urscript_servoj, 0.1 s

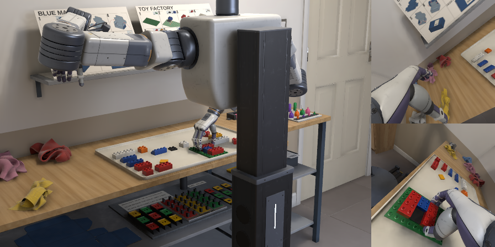R joints 26 50 -51 94 89 -60 -68, 432 -211 30, -2 1 -100, 2 100 1, 57, tips 14 11 124, 24 83 125, 6 83 125, -11 42 56, -22 42 51. L joints 67 106 -51 137 85 -66 37, 379 381 397, 0 0 -100, -100 0 0, 96, tips 15 12 123, 21 -106 124, 4 -106 125, -13 -107 122, -28 -104 102. Torso joints 785. Base. Camera -1052 956 658, 78 -56 -27, -59 -81 -3
servoj([0.4598, 0.8756, -0.8863, 1.6342, 1.5480, -1.0499, -1.1935]) # right
rq_move(103) # right
set_thumb([0.014, 0.011, 0.124]) # right
set_index([0.024, 0.083, 0.125]) # right
set_middle([0.006, 0.083, 0.125]) # right
set_ring([-0.011, 0.042, 0.056]) # right
set_little([-0.022, 0.042, 0.051]) # right
servoj([1.1663, 1.8555, -0.8858, 2.3891, 1.4888, -1.1565, 0.6487]) # left
rq_move(0) # left
set_thumb([0.015, 0.012, 0.123]) # left
set_index([0.021, -0.106, 0.124]) # left
set_middle([0.004, -0.106, 0.125]) # left
set_ring([-0.013, -0.107, 0.122]) # left
set_little([-0.028, -0.104, 0.102]) # left
set_torso([0.785])
set_base([0.000, 0.000, 0.0000])

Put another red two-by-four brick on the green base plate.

servoj([0.4598, 0.8738, -0.8876, 1.6316, 1.5460, -1.0502, -1.1928]) # right
rq_move(141) # right
set_thumb([0.015, 0.023, 0.123]) # right
set_index([0.023, 0.078, 0.125]) # right
set_middle([0.006, 0.078, 0.124]) # right
set_ring([-0.011, 0.043, 0.056]) # right
set_little([-0.021, 0.042, 0.051]) # right
servoj([1.1660, 1.8539, -0.8859, 2.3889, 1.4874, -1.1569, 0.6497]) # left
set_base([0.000, 0.000, -0.0001])
